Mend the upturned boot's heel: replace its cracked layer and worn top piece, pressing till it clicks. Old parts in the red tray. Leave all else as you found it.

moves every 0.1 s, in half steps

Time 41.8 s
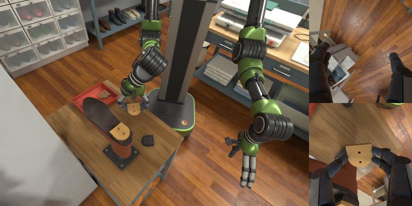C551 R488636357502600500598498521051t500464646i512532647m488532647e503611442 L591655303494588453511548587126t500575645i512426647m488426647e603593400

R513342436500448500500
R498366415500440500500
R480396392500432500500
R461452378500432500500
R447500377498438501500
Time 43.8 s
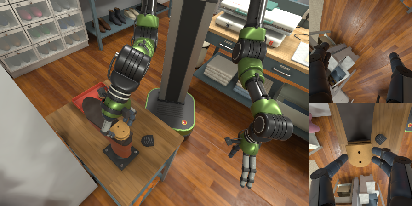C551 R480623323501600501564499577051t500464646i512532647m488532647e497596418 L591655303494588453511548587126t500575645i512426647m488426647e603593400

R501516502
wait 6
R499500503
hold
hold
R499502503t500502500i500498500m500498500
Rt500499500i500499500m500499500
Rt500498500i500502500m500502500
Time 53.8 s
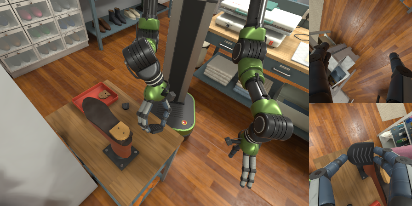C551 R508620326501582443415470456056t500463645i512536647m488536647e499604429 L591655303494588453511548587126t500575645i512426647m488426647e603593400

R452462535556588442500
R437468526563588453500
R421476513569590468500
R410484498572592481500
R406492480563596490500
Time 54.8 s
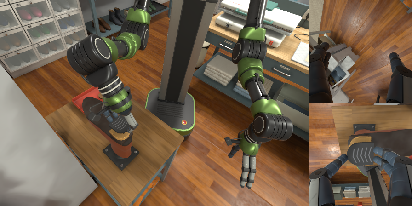C551 R480616322500600502421499561056t500463645i512536647m488536647e486589412 L591655303494588453511548587126t500575645i512426647m488426647e603593400

hold
hold
hold
hold
R501516502499500503500
R501532502
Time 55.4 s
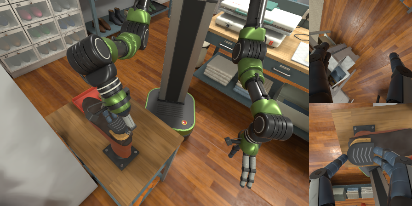C551 R480616322499600501423499563056t500463645i512536647m488536647e486590412 L591655303494588453511548587126t500575645i512426647m488426647e603593400

R502538504
R502534504
R501522502
R501510502
hold
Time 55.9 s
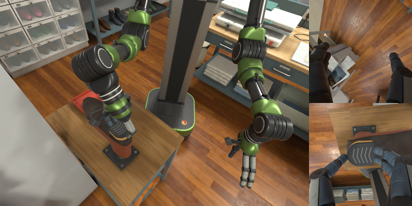C551 R480622322499600501423498563056t500463645i512536647m488536647e486591414 L591655303494588453511548587126t500575645i512426647m488426647e603593400

hold
R501502502t500502500i500498500m500498500
Rt500501500i500499500m500499500
Rt500498500i500502500m500502500
Rt500497500i500503500m500503500
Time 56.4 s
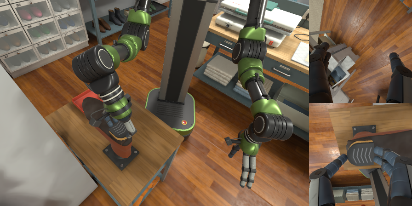C551 R480623322499600501423498563058t500462646i512537647m488537647e486591414 L591655303494588453511548587126t500575645i512426647m488426647e603593400

R501490502t500496500i500504500m500504500
R501482502i500504500m500504500
R499476503
R500478504499502498500i500501500m500501500
R499482503
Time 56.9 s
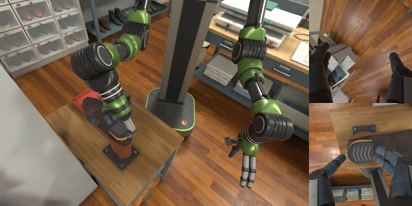C551 R480620322499600501423499563066t500458646i512541647m488541647e486591413 L591655303494588453511548587126t500575645i512426647m488426647e603593400

R499490503
hold
hold
hold
Rt500508500i500492500m500492500
R501500502t500512500i500488500m500488500
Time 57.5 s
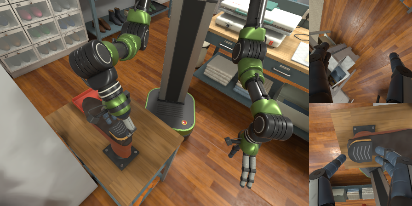C551 R480619322499600501423499564059t500461646i512538647m488538647e486591413 L591655303494588453511548587126t500575645i512426647m488426647e603593400

Rt500512500i500488500m500488500
Rt500512500i500487500m500487500
R501500502t500505499i500496499m500496499
Rt500516495i500487496m500487496
R502500504t500503499i500497499m500497499
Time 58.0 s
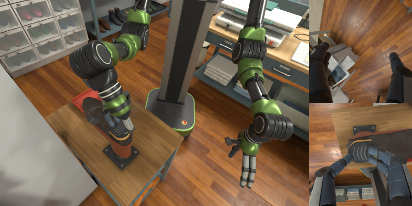C551 R480620322499600501423499564026t500479643i512522645m488522645e486591413 L591655303494588453511548587126t500575645i512426647m488426647e603593400

Rt500512497i500490498m500490498
R502500504t500496503i500502502m500502502
R501500502t500504500i500496500m500496500
Rt500494502i500504501m500504501
R501502502
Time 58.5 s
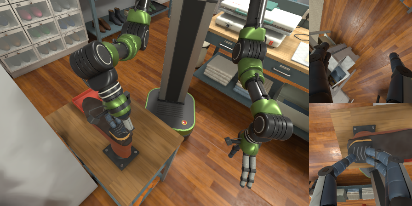C551 R480620322499600501423499564023t500480645i512520646m488520646e486591413 L591655303494588453511548587126t500575645i512426647m488426647e603593400

R501502502
R501506502
R501512502
R499518503
R500522504
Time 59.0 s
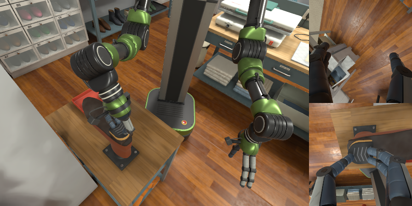C551 R480621322499600500423500564028t500477645i512523646m488522646e486591413 L591655303494588453511548587126t500575645i512426647m488426647e603593400

R500530504500500500500m500500501
Rt500498501i500500501
Rt500501500i500499500m500499500
R499528503t500505499i500496499m500497499
Rt500509498i500494499m500494499
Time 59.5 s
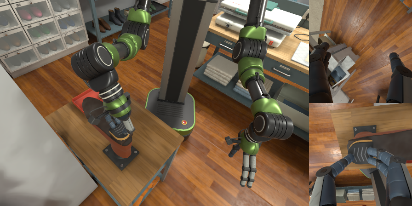C551 R480621322500600499423500564027t500478644i512522645m488522645e486591413 L591655303494588452511548587126t500575645i512426647m488426647e603592400

Rt500510497i500492498m500492498
Rt500511496i500492498m500491498
Rt500507498m500493499
R501514502t500496501i500502501m500501501
R504502500t500480505i500516504m500515504
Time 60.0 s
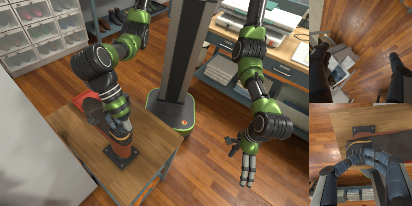C551 R479622322499600500423499564012t500487641i512516643m488517643e486591414 L591655303494588452511548587126t500575645i512426647m488426647e603592400

R504492500t500470505i500525504m500524504
R503484501t500470504i500526503m500526503
R500486504t500474501i500523501m500523501
R500484504t500489500i500512500m500512500
Rt500499500i500502500m500502500
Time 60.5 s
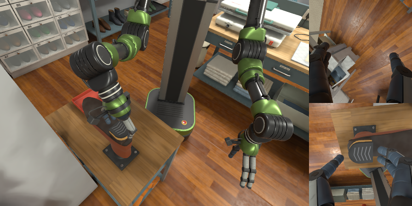C551 R480620322499600500423499564075t500453645i512546647m488546647e486591413 L591655303494588453511548587126t500575645i512426647m488426647e603593400

Ri500497500m500497500
Rt500503500m500496500
Rt500502500
R501500502
R501502502i500499500
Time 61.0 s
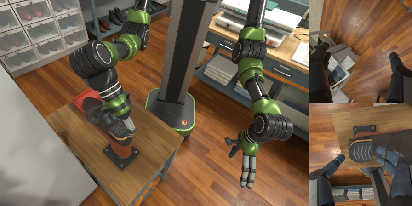C551 R480620322499600500423499564068t500457646i512542647m488542647e486591413 L591655303494588453511548587126t500575645i512426647m488426647e603593400

R502504504
R502510504
R501516502
R501520502
R501520502
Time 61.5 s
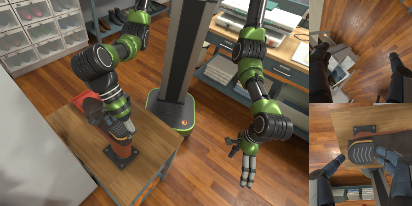C551 R480622322500600500423499564068t500457646i512542647m488542647e486591414 L591655303494588453511548587126t500575645i512426647m488426647e603593400

R501516502
R501510502
hold
R502502504
hold
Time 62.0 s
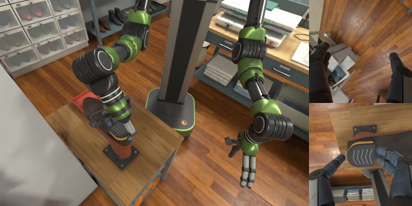C551 R480624322499600500423499564068t500457646i512542647m488542647e486592414 L591655303494588453511548587126t500575645i512426647m488426647e603593400

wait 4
Rt500505500i500495500m500495500
R501496502
Rt500505500i500495500m500495500
Rt500505500i500495500m500495500
Rt500505500i500495500m500495500
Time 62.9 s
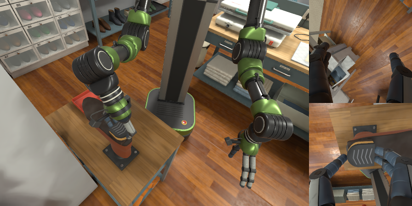C551 R480624322499600500423499564057t500462646i512537647m488537647e486592414 L591655303494588453511548587126t500575645i512426647m488426647e603593400

Rt500502500i500499500m500499500
R501496502t500505499i500497499m500497499
R501494502t500508498i500494499m500494499
R501492502
Rt500508499i500493499m500493499
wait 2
Rt500504500i500496500m500496500
Rt500500499i500501500m500501500
Rt500499500i500502500m500502500
R501492502t500497500i500503500m500503500
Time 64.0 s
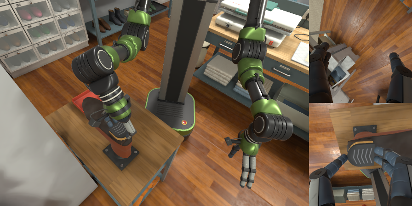C551 R480623322499600500423500564058t500463645i512538647m488538647e486592414 L591655303494588453511548587126t500575645i512426647m488426647e603593400

R500472504t500496500i500504500m500504500
R502446510t500492500i500508500m500508500
R505420535t500488500i500511500m500511500
R510406567
R515406600
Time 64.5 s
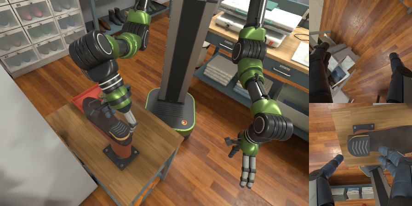C551 R480613325499600500423500564080t500451645i512548647m488548647e486592414 L591656303494588453511548587126t500575645i512426647m488426647e603593400

R516412619t500497500
R516426614
R513442594
R510466561
R507482532
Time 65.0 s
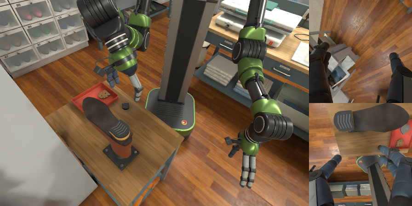C551 R483599345499600499423500564085t500449645i512550647m488550647e487598421 L591655303494588453511548587126t500575645i512426647m488426647e603593400

R503494514
hold
hold
hold
hold
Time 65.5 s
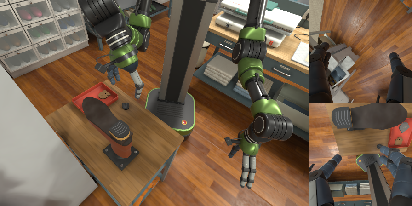C551 R483598346499600500423500564085t500449645i512550647m488550647e487598422 L591655303494588453511548587126t500575645i512426647m488426647e603593400

R502498504
hold
hold
hold
